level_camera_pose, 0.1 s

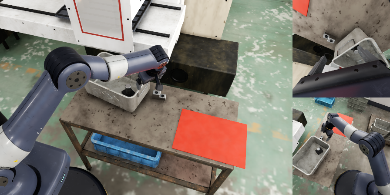R 9 758 693, -12 94 32, -84 8 -53, 102. Camera 943, 0 78 62, 100 1 0
R502689423488594532416508447102

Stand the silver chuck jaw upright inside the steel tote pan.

R510694420490590543406506466102
